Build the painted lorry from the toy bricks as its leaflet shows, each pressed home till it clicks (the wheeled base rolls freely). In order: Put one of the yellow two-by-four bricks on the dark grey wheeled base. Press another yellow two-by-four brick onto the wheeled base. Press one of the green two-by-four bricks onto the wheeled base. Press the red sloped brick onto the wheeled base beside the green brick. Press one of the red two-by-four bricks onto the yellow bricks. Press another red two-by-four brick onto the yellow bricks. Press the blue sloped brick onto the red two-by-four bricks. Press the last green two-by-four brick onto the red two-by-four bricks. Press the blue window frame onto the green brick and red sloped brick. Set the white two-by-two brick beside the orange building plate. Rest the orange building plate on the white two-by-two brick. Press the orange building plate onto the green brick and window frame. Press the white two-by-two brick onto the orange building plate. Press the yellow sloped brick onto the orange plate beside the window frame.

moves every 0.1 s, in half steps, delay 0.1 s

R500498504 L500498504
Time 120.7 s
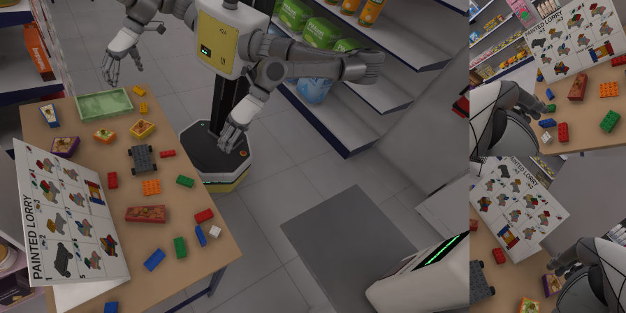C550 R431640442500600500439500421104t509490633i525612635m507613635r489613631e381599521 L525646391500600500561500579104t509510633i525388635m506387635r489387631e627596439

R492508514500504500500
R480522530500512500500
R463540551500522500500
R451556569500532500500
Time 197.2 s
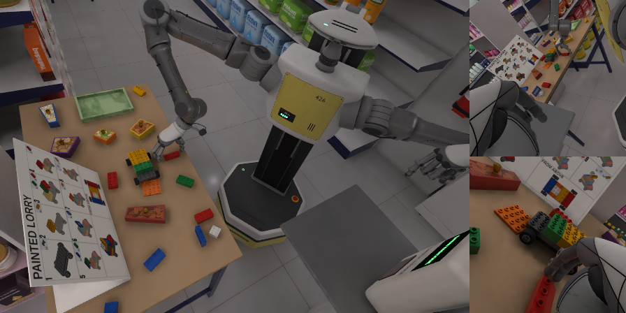C550 R469711416500600500414500449082t511502634i525601635m507600635r489543571e450603480 L658620350501600500600499492055t511498634i516400636m507453580r489456571e739622382

Rt501504500i500495500m500495500
Rt501504500i500495500m500495500
Rt501504500i500495500m500495500
Rt501504500i500495500m500495500
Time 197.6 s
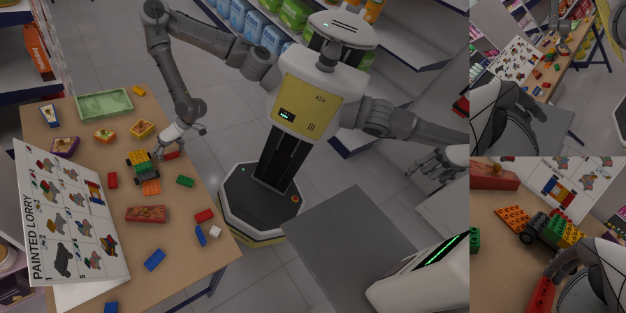C550 R469711416500600500414500449070t511507634i525594635m507593635r489543571e450603480 L658620350501600500600499492055t511498634i516400636m507453580r489456571e739622382

Rt501504500i500495500m500495500
Rt501504500i500495500m500495500
Rt501504500i500495500m500495500
Rt500501500i500499500m500499500
Rt501516499i500494500m500493499r500500499
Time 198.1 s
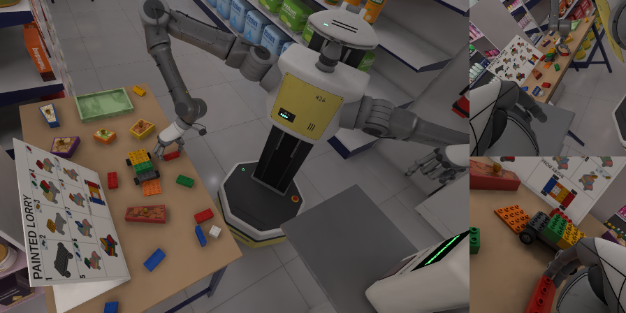C550 R469711416500600500414500449061t512510634i526587635m507588636r489543571e450603480 L658620350501600500600499492055t511498634i516400636m507453580r489456571e739622382

Rt502530496i499487499m500487497r500500497
Rt503537492i498482497m500483495
Rt503535492m499482495r500500497
Rt503537492i498480497m499480495r500500497
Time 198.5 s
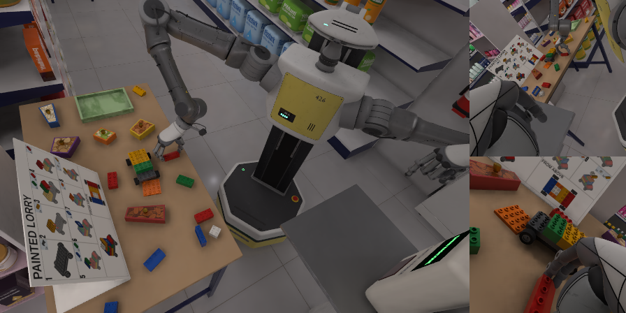C550 R469711416500600500414500449058t512513634i525587636m507587635r489543568e450603480 L658620350501600500600499492055t511498634i516400636m507453580r489456571e739622382

Rt503537491r500500497
Rt503537491r500501497
Rt503537491r500501497
R500494502500502500500t503537491r500501497
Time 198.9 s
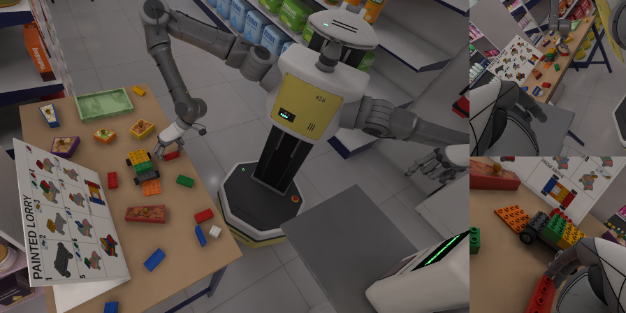C550 R469711416500600500414500449057t512513634i525587636m507587635r489544564e450603480 L658620350501600500600499492055t511498634i516400636m507453580r489456571e739622382

R500476498500506500500t503537491r500501497
R498456492500514500500t503537491
R494444482500532500500t503537491r500501498
R494442474500546500500t503537491r500502499
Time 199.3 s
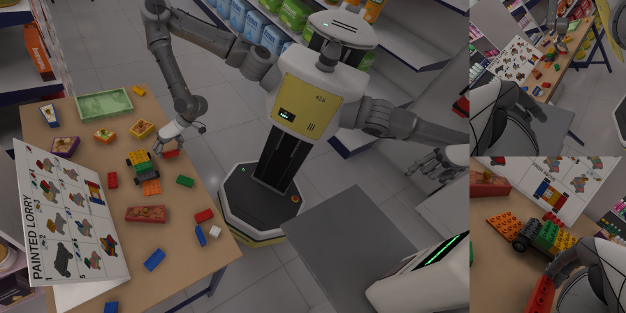C550 R469704415500600500410500457057t512513634i525587636m507587635r489545561e451601481 L658620350501600500600499492055t511498634i516400636m507453580r489456571e739622382

R492450470500552500500t502537491e499480438
R492458468500552500500t502537491
R492466470502552500500t502537491
R492472472502552500500t502537491
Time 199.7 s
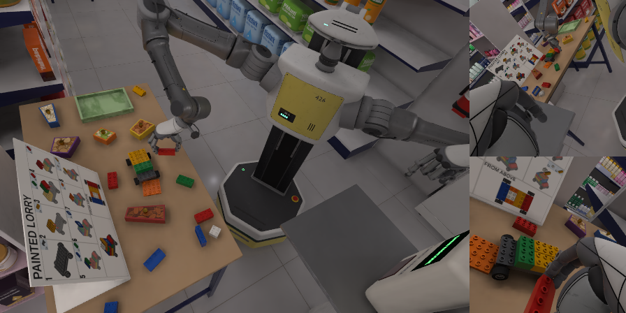C550 R467694408500600499400500494057t512513634i525587636m507587635r489547560e451597471 L658620350501600500600499492055t511498634i516400636m507453580r489456571e739622382

R492474472500552500500t502537491
R492476474500554500500t502537491
R492480476500554500500t502537491
R492482476500552500500t502537491
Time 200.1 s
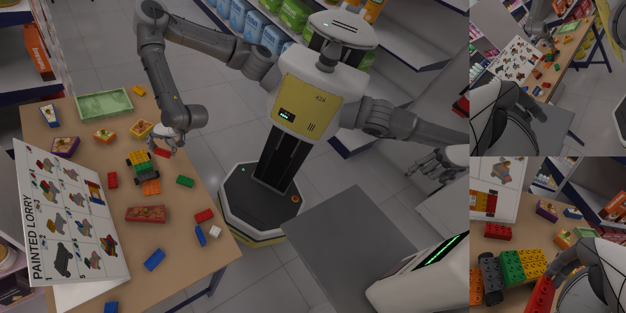C550 R465688402500600499406501535057t512513634i525587636m507587635r489547560e451597459 L658620350501600500600499492055t511498634i516400636m507453580r489456571e739622382

R492484478500550500500t502537491e507500454
R492488480500550500500t502537491
R494490482500552500500t502537491
R494494486502552500500t502537491
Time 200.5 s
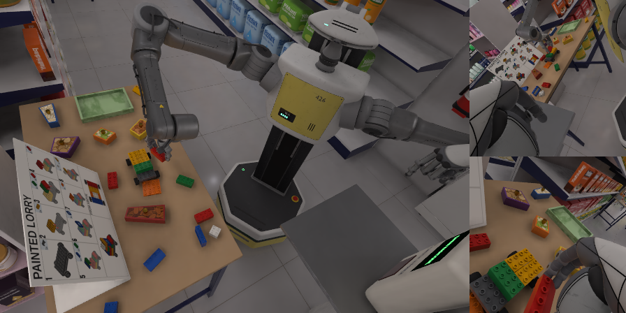C550 R463685397500600500427500569057t512513634i525587636m507587635r489547560e452598450 L658620350501600500600499492055t511498634i516400636m507453580r489456571e739622382

R492496488500552500500t502537491
R490500490500552500500t502537491
R492502492500550500500t502537491
R492502492498550500500t502537491
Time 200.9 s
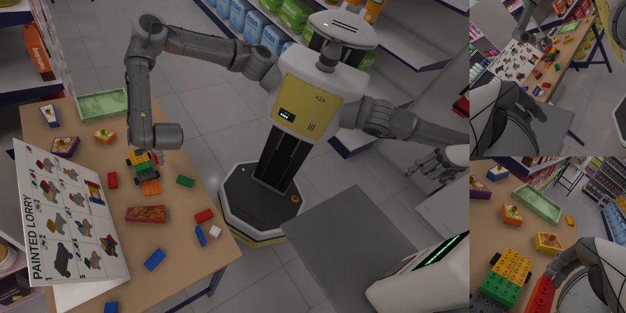C550 R461685394500600500461500592057t512513634i525587636m507587635r489547560e452601444 L658620350501600500600499492055t511498634i516400636m507453580r489456571e739622382

R490504494498552500500t502537491
R490506494500552500500t502537491
R488506494500552500500t501537491m500481495e500514492
R488506492498552500500t501537491
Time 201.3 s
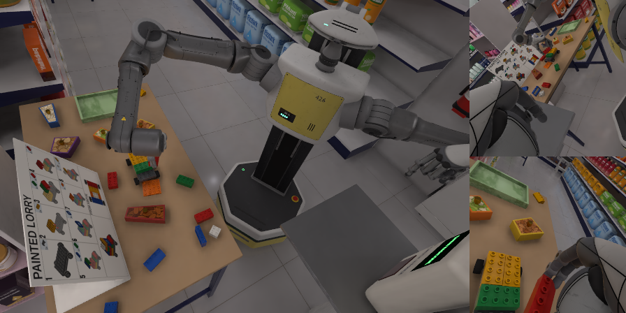C550 R459686392500600500500500600057t512513634i525587636m507587635r489547560e452605442 L658620350500600500600499492055t511498634i516400636m507453580r489456571e739622382

R488506492498552500500t501537491
R488508494500552500500t501537491
R486508494500550500500t501537491
R486506494498550500500t501537491
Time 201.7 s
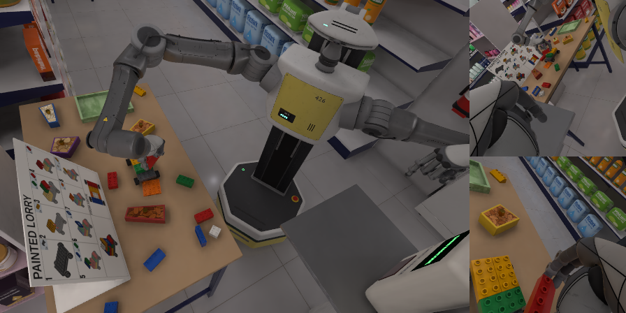C550 R457688390499600501539500592057t512513634i526587636m507587635r489547560e451609442 L658620350500600500600499492055t511498634i516400636m507453580r489456571e739622382

R486508494498552500500t501537491
R486510492498552500500t501537491
R486512492498552500500t501537491
R488514492498550500500t501537491
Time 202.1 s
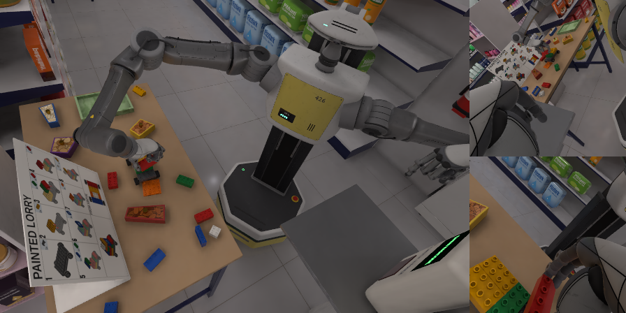C550 R453690387499600500572500569057t512513634i526587636m507587635r489547560e450613444 L658620350500600500600499492055t511498634i516400636m507453580r489456571e739622382

R488516494498544500500t501537491
R490518496498536500500t501537491e496512510
R494518496498524500500t501537491e498510504
R498516500498512500500t501537491e500506500
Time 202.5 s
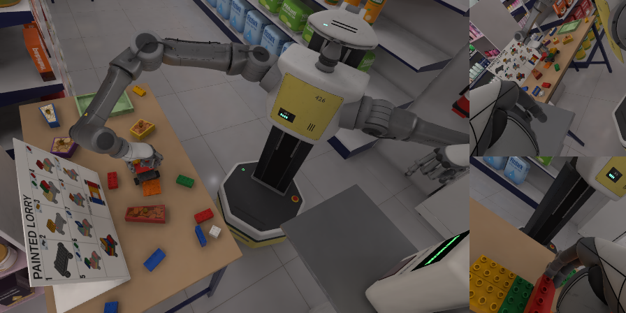C550 R451694386500600500590500543057t512513634i526587636m507587635r489547560e449616447 L658620350501600500600499492055t511498634i516400636m507453580r489456571e739622382

Rt501537491e500504498
Rt501537491
R500498502500500500500t501537491
Rt501537491
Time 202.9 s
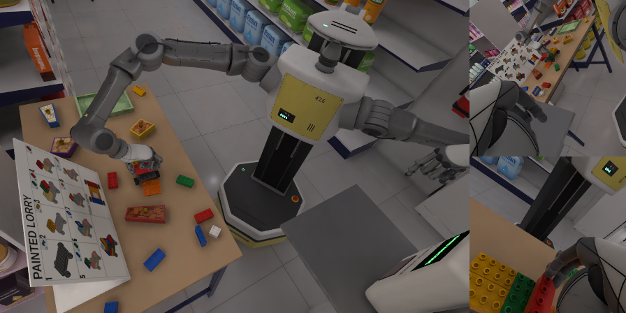C550 R451695385500600500592500540057t512513634i526587636m507587635r489547560e449617448 L658620350501600500600499492055t511498634i516400636m507453580r489456571e739622382

Rt501537492i499481497
R504498500500496500500t501537492
R512500494500484500500t501537491
R514504490500478500500t501537491
R510510494500486500500t501537491
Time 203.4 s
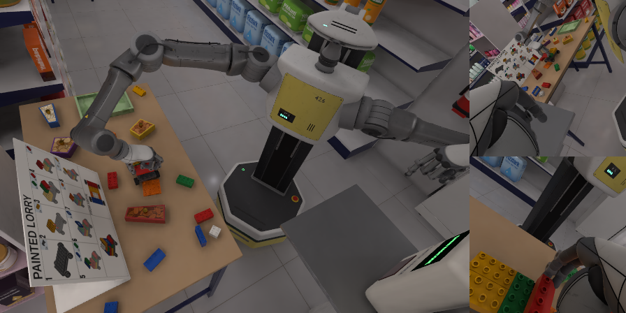C550 R452696385500600500589500545057t512513634i527586636m508587635r489547560e449617446 L658620350501600500600499492055t511498634i516400636m507453580r489456571e739622382

R504514502t501537491
R498516506t501537491
R496514508t502537491
R496510508t502537492
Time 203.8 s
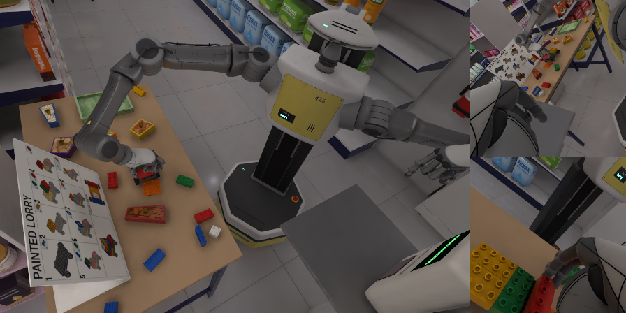C550 R453699384500600500586500550057t512513634i527586636m508587635r489547560e450619444 L658620350501600500600499492055t511498634i516400636m507453580r489456571e739622382

R498506506t502537492
R500506502t502537491
R500506502t502537491
R500506502t502537491
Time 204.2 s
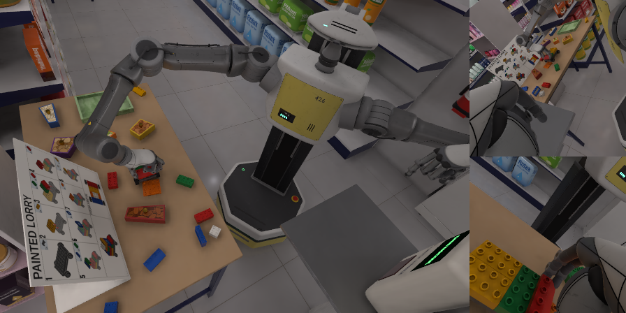C550 R452701385500600500586500550057t512513634i527586636m508587635r489547560e450620444 L658620350501600500600499492055t511498634i516400636m507453580r489456571e739622382

R502508502t502537492
R502508502t502537492
R500512502t502537492
R500520502t502537492
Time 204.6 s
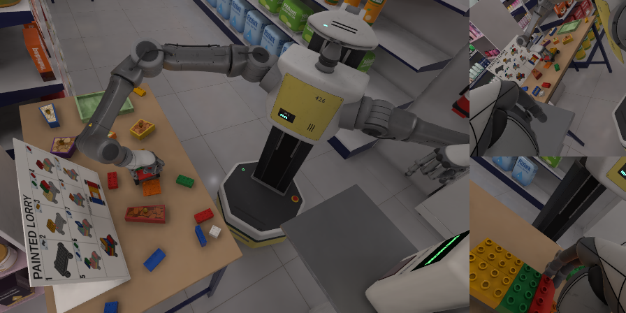C550 R452702385500600500586500550057t512513634i527586636m508587635r489547560e450621444 L658620350501600500600499492055t511498634i516400636m507453580r489456571e739622382

R500528502t502537492
R500532502t503538491
R498530504t503538491
Rt503538492
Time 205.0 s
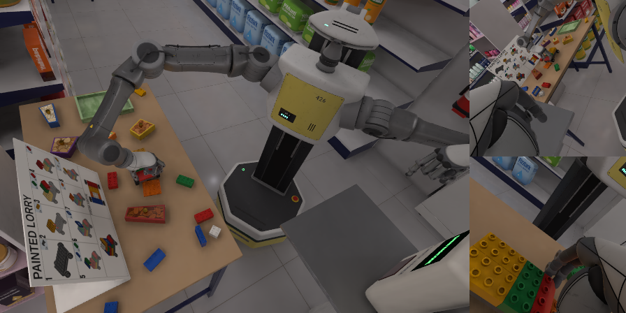C550 R453704384500600500586501550057t512513634i527586635m508586635r489547560e450622443 L658620350500600500600500492055t511498634i516400636m507453580r489456571e739622382

R496526506t503538492
Rt503538492
Rt503538492
R496522504t502525496i498488499m499488498
R496510506t500506500i500497500m500497500
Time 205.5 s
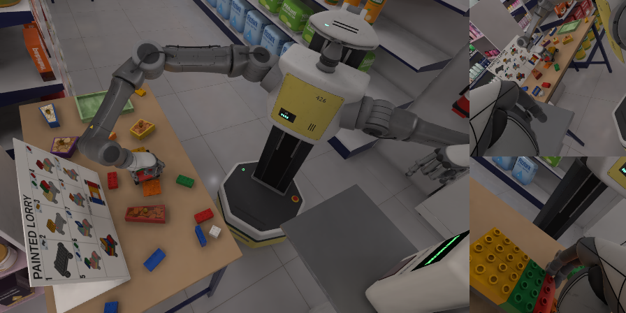C550 R453704384500600500586500550057t512513634i526586635m508586634r489547560e450622443 L658620350500600500600500492055t511498634i516400636m507453580r489456571e739622382

R496502506t500499500i500501500m500500501
R498500504m500501500
R500500502t500499500
Ri500501500m500500499
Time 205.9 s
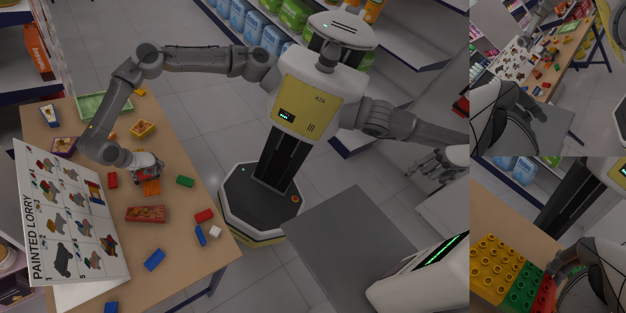C550 R452704385500600500586500550061t512511634i526588635m508588635r489547560e450622443 L657620350501600500600499492055t511498634i516400636m507453580r489456571e739622382

Rt499497500i500503500m500503500
Rt499494500i500507500m500507500r500498504
Rt499493500i499511500m499510500r500497507
Rt499494500i499509500m499509500r500497507
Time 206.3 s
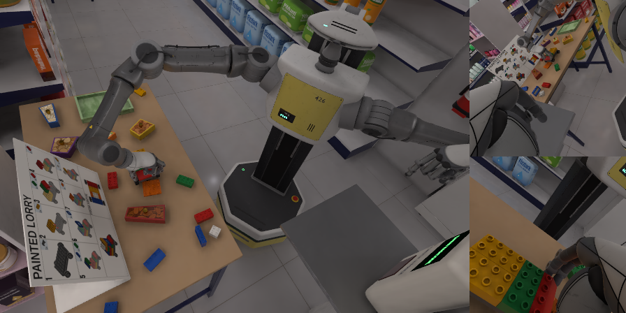C550 R452704385500600500586500550068t512508634i526591635m508592635r489546561e450622443 L658620350501600500600499492055t511498634i516400636m507453580r489456571e739622382

Rm499504500r500499506
R500496502t500499500i500501500r500500504
R500486502r500500503
R500476502
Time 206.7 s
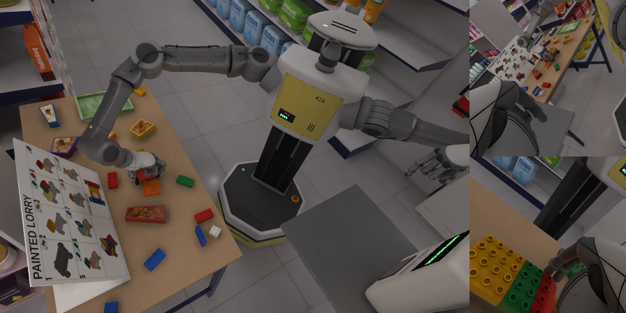C550 R452704385500600500586500550082t511502634i526600635m507600635r489544570e450622444 L658620350501600500600499492055t511498634i516400636m507453580r489456571e739622382

R502470502
R502468502
R500468502
R496470504
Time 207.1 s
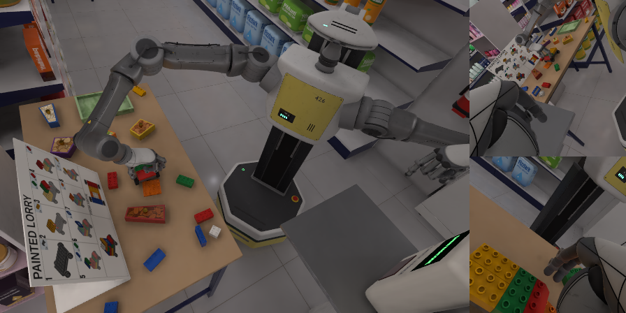C550 R452698385500600500586500550081t511502634i526600635m507599635r489544571e449619445 L658620350501600500600499492055t511498634i516400636m507453580r489456571e739622382

R478478514
R456488525
R441494535
R433498539
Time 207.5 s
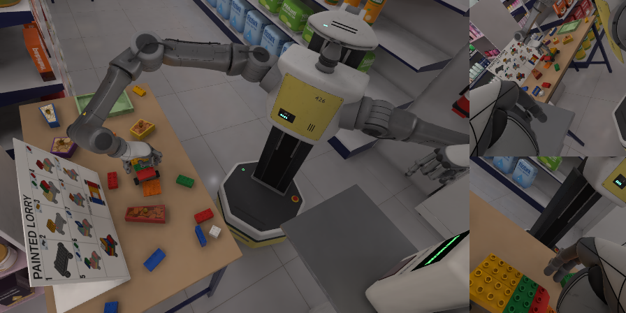C550 R447693387500600500586500550081t511502634i526600635m507599635r489544571e449617447 L658620350501600500600499492055t511498634i516400636m507453580r489456571e739622382

R435504537
R442508533e500504500
R464508523
R488510508
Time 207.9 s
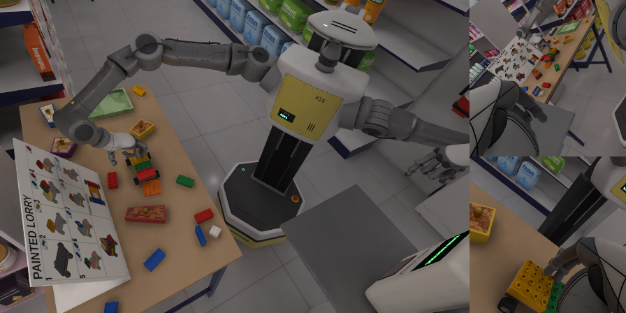C550 R433694395501600500586500550081t511502634i526600635m507599635r489544571e448618450 L658620350501600500600499492055t511498634i516400636m507453580r489456571e739622382

R500512500
R502514500
R502520502
R500526502
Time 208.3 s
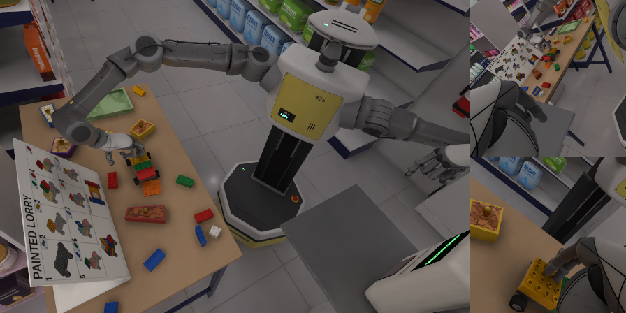C550 R431697396500600500586500550081t511502634i526600635m507599635r489544571e448619449 L658620350501600500600499492055t511498634i516400636m507453580r489456571e739622382

R500532502
R500538502m500501501
R498540502
R496538506
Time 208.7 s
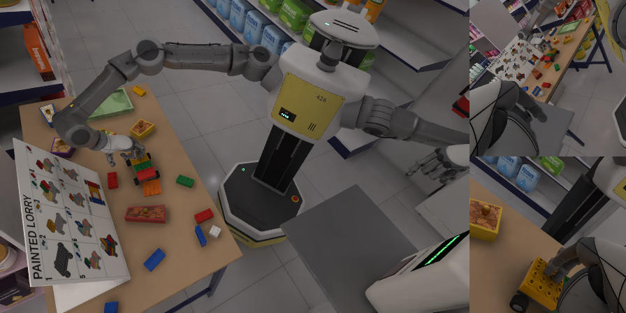C550 R432698396503600502586497550080t511502634i526599635m507598635r489544571e449622446 L658620350500600500600500492055t511498634i516400636m507453580r489456571e739622382

R496528506m500503501
R498518506
R500512506i499500501m500504500
R500506506i499500501m500505500
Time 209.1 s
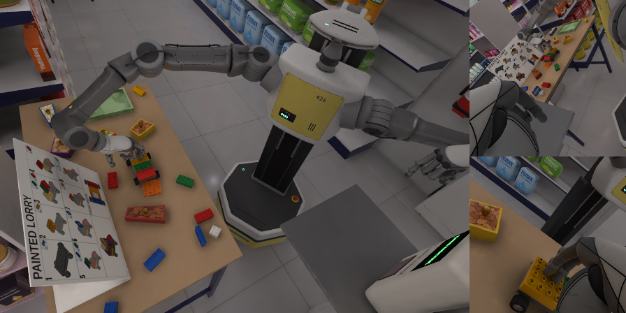C550 R432698396503600503586495550080t511502634i526600635m507598635r489544571e449622446 L658620350500600500600499492055t511498634i516400636m507453580r489456571e739622382

R494506512
R490506520
R484506528i500500501m501504500
R481506534
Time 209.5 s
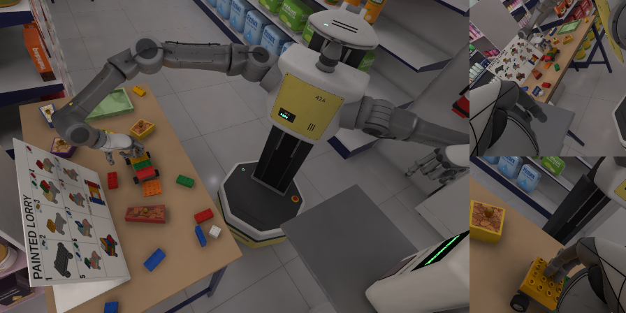C550 R431698398501600502586498550081t511502634i525600636m507599635r489544571e448621449 L658620350501600500600499492055t511498634i516400636m507453580r489456571e739622382

R483508534m501504500
R486508528
R488508522
R492508516m500503500
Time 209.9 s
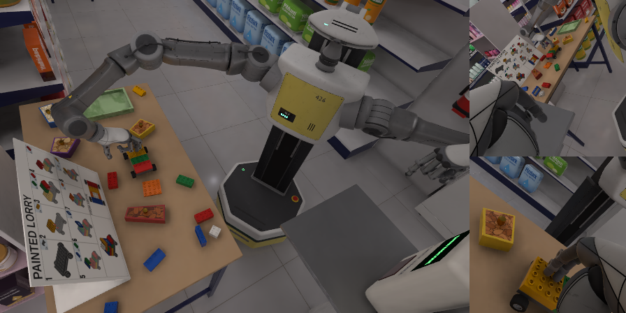C550 R427697404501600501586499550081t511502634i526599636m507600635r489544571e448620453 L658620350500600500600499492055t511498634i516400636m507453580r489456571e739622382

R498506508i500500499
R500500504m499503500
R500490504
R502480502
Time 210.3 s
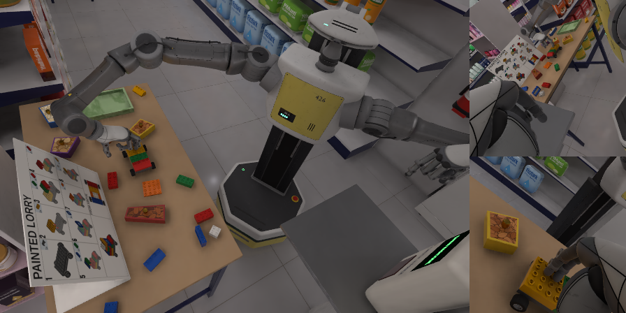C550 R426697406501600501586499550082t511502634i526600636m507600635r489544571e448620454 L658620350501600500600499492055t511498634i516400636m507453580r489456571e739622382

R502482502m500500501
Rm500497500
hold
hold
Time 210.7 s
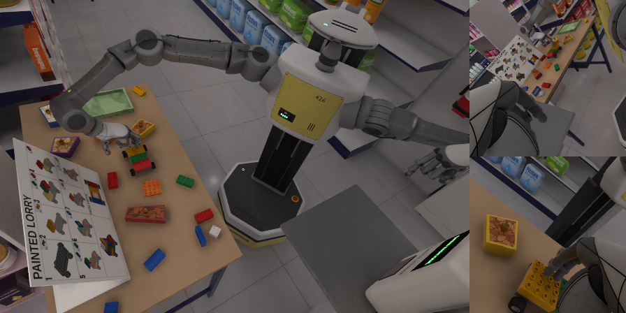C550 R426695406500600500586500550082t511502634i526600635m507602636r489544571e448618456 L658620350501600500600499492055t511498634i516400636m507453580r489456571e739622382

R502476502500496500500
R504456502500488500500
R506462500500472500500
R508480496500458500500
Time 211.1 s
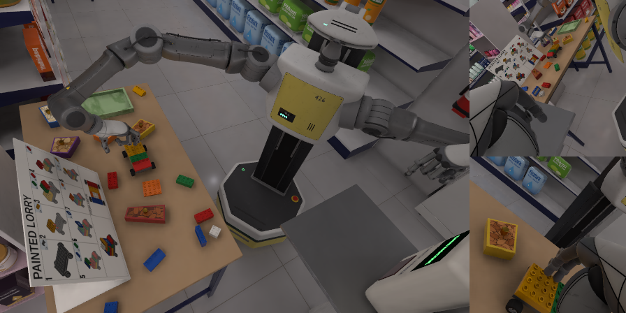C550 R426690406500600500584500554082t511502634i526600635m507600635r489544571e448615456 L657620350501600500600499492055t511498634i516400636m507453580r489456571e739622382

R506496490500452500500
R504506488500450500500
R502506482500450500500
R500504478500450500500e509486462
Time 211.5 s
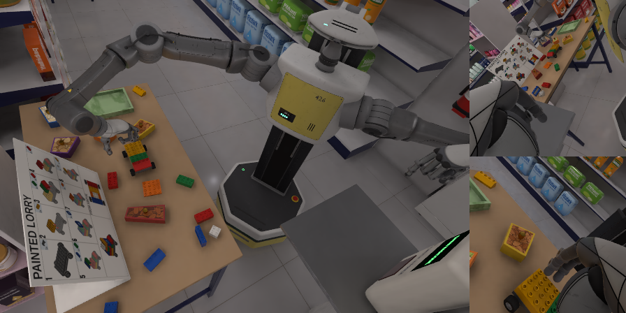C550 R427689404500600499560500580082t511502634i526600635m507600635r489544571e448613452 L658620350501600500600499492055t511498634i516400636m507453580r489456571e739622382

R498502472500450502500e509488458
R495502464500450502500
R493504458500452500500
R489508454500452502500
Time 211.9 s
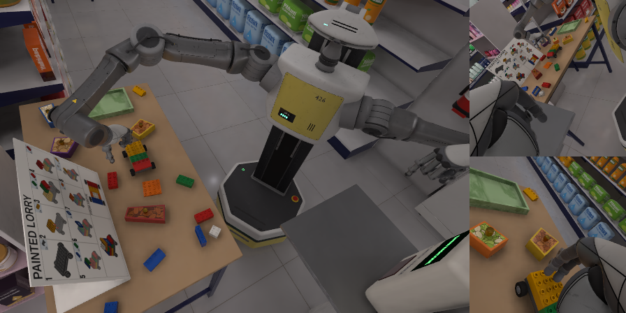C550 R426690397500600499525500597082t511502634i526600635m507600635r489544571e450611444 L658620350501600500600499492055t511498634i516400636m507453580r489456571e739622382

R487512450500450502500
R487518450500450502500
R489526452500456502500
R489532456498462502500
